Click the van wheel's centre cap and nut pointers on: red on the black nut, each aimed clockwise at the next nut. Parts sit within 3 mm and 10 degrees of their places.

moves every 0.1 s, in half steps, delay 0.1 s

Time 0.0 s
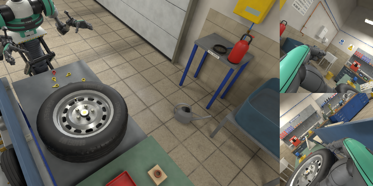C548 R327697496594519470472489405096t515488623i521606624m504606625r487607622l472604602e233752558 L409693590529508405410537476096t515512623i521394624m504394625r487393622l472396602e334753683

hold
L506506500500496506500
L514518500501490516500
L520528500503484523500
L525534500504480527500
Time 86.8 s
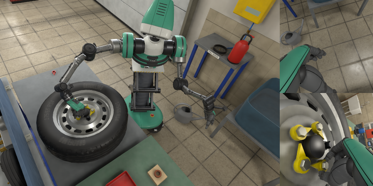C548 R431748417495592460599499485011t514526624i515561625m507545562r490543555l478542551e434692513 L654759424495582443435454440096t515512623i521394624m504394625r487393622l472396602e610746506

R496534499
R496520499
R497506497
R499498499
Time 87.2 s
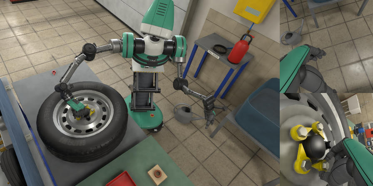C548 R431748417495592460599499484012t513526624i515561625m507545562r490543555l478542551e434692513 L654760424495582443435454440096t515512623i521394624m504394625r487393622l472396602e610746506

R499492499
hold
R500494500
hold
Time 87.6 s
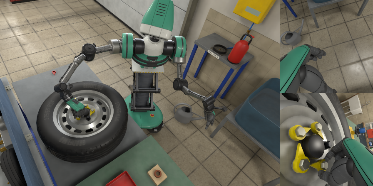C548 R431747416495592462599499485012t515526624i516561625m507545562r490543555l478542551e434692513 L654760423495582443435454440096t515512623i521394624m504394625r487393622l472396602e610746506

hold
R500496500t501521494i503479492
R500498500t500499500i500499500
R500496500i500501500
R500492500t500499500i500501500
R500482500t500499500i500501500
R499470504t500498500i500502500
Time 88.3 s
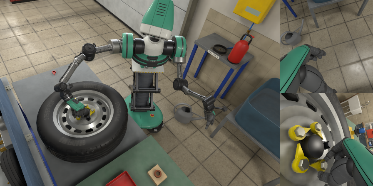C548 R431747416495592462599499485015t515524625i515564626m507545562r490543555l478542551e434691513 L654760423495582443435454440096t515512623i521394624m504394625r487393622l472396602e610746506

R490454518t500494499i500509499m500499504r500499504l501498502
R479444538500504500500t500490500i500514500l501497503
R464442561500514500500t500486500i500517500m499500506r500498507l500498505
R454448579500524500500t500489500i500513500m499500506r500499504
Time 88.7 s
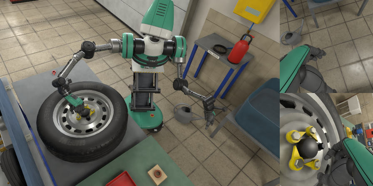C548 R428738420494592461599500484024t515519624i515572625m507544566r490542558l479540553e431689518 L654760423495582443435454440096t515512623i521394624m504394625r487393622l472396602e610746506

R451460590500530500500m500500506l500500503
R450472592500532500500m500500505r500500502
R448480593500534500500m500500503r500500502l501500502
R447486594500534500500r500500502
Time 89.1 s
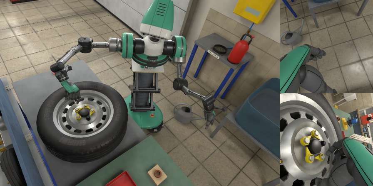C548 R418729438486592462593500464041t515508624i515585625m506544573r490541563l478539557e422697540 L654760423495582443435454440096t515512623i521394624m504394625r487393622l472396602e610746506

R446488596500536500500r500500502l501500502
R446492596501538499500
R446494596503540500500l500500501e515556561
R446496593501540501500e518546558
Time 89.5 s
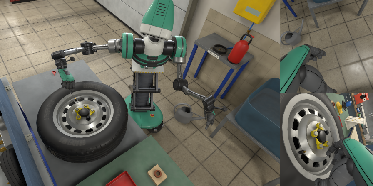C548 R406726458477591466581499441042t515508624i515585625m506544574r490541565l479539559e423715556 L654760423495582443435454440096t515512623i521394624m504394625r487393622l472396602e610746506

R448500590501538501500e519540554
R448504587501538501500
R450508586501540501500
R450510586501540501500
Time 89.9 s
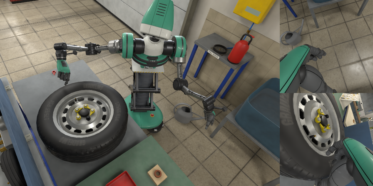C548 R394726477468591474560499420042t515508624i515585625m506544574r490541566l479539560e427725568 L654760423495582443435454440096t515512623i521394624m504394625r487393622l472396602e610746506

R451514585503538500500
R451518582501538501500
R451522582501538501500e528520543
R453526580501538501500e529518544
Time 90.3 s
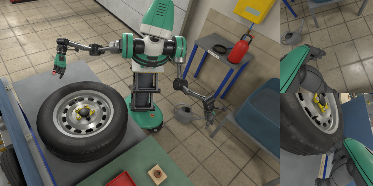C548 R382730497460591486531499405042t515508624i515585625m506544574r490541566l479539560e434733579 L654760423495582443435454440096t515512623i521394624m504394625r487393622l472396602e610746506

R453532580501538501500
R453536577501540501500
R453538577501540501500
R453542577501538501500
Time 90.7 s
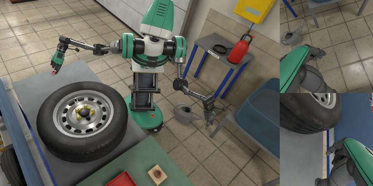C548 R372736513458591496506499400042t515508624i515585625m506544574r490541566l479539560e439737585 L654760423495582443435454440096t515512623i521394624m504394625r487393622l472396602e610746506

R453546577501538501500
R453548577500538503500
R451552579500538503500
R451558579501538501500
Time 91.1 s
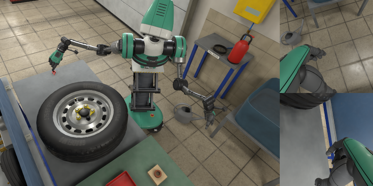C548 R362746530458590509478499402042t515508624i515585625m506544574r490541566l479539560e445741590 L654760423495582443435454440096t515512623i521394624m504394625r487393622l472396602e610746506

R453562577501538501500
R454566573501536501500
R457570570501532501500
R459574566501530501500
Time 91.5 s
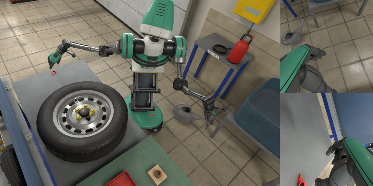C548 R351759546462590520452499412042t515508624i515585625m506544574r490541566l479539560e450744592 L654760423495582443435454440096t515512623i521394624m504394625r487393622l472396602e610746506

R464578555501526501500
R471578545501520501500
R481568530501512501500
R491554514
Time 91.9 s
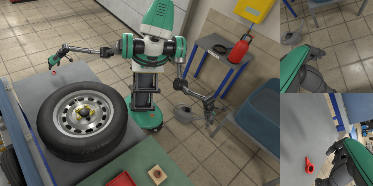C548 R343775559466590528436500423042t515508624i515585625m506544574r490541566l479539560e451747590 L654760423495582443435454440096t515512623i521394624m504394625r487393622l472396602e610746506

R496530504
R500510500
hold
hold
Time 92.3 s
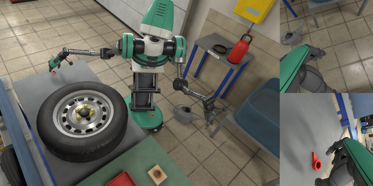C548 R342783561466590529435500424042t515508624i515585625m506544574r490541566l479539560e452748589 L654760423495582443435454440096t515512623i521394624m504394625r487393622l472396602e610746506

R484518504t500503500i500497500
R472536508t500509500i500492500
R476538507501500501500t500513500i500488500
R491528503t500511500i500488500
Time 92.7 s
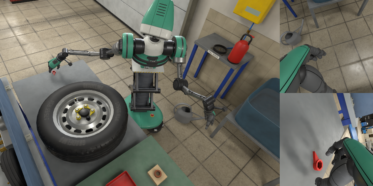C548 R339786562467590529435500424037t515511624i515582625m506544574r490541566l479539560e450748587 L654760423495582443435454440096t515512623i521394624m504394625r487393622l472396602e610746506

R500516500t500509500i500488500
R501506501t500508500i500488500
R501502501t500509500i501488500
Rt500509500i500494500
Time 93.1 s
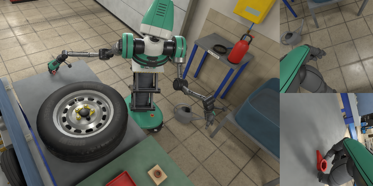C548 R338790562466589529435500424015t515525624i515566626m506544574r490541566l479539560e450748586 L654760423495582443435454440096t515512623i521394624m504394625r487393622l472396602e610746506

Rt500503499i501493498
Rt501516495i503481493m500500498r500500498l500501498
Rt503527489i506469486m500500497r500500497l501500497
Rt504529489m500500497l501501497
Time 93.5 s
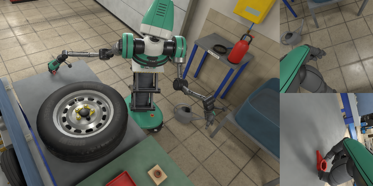C548 R338790562466589529435500424013t515526624i515563626m506544574r490541565l479539559e450748586 L654760423495582443435454440096t515512623i521394624m504394625r487393622l472396602e610746506

R500502500500502500500t504531488i506469485m500500497r500500497l501501497
R501502499500508500500m500500497r500500497
R506502497499518499500m500500497l500500498
R509502497499526499500m500500497r500500497l500500498
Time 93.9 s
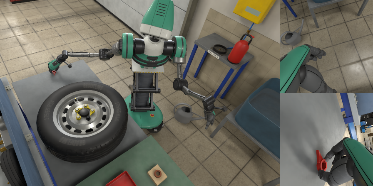C548 R338790562466589530433499426011t515527624i515562625m506544570r490541561l479540555e450749586 L654760423495582443435454440096t515512623i521394624m504394625r487393622l472396602e610746506

R510502496501530499500
R510502493501534499500m500500497r500501497l500501498
R510502493500536500500
R511504494500538500500m500500497l500501498
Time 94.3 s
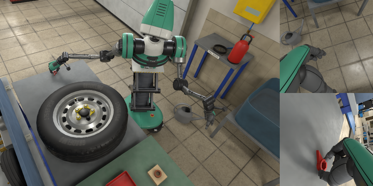C548 R340790562474589536419500442011t515527624i515562625m506544567r490541558l479540553e452752583 L654760423495582443435454440096t515512623i521394624m504394625r487393622l472396602e610746506

R511504494500538497500m500500497r499501498
R511504494500538497500
R511504494501538499500
R511504494501538499500
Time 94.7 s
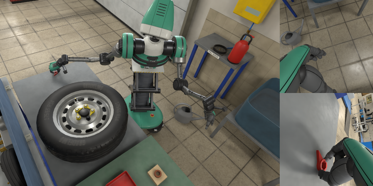C548 R343790561485590542406500466011t515527624i515563625m507544563r490542556l478541551e452755577 L654760423495582443435454440096t515512623i521394624m504394625r487393622l472396602e610746506

R511502494500538500500
R511504497500538500500
R511504497500538497500
R511504497500538497500
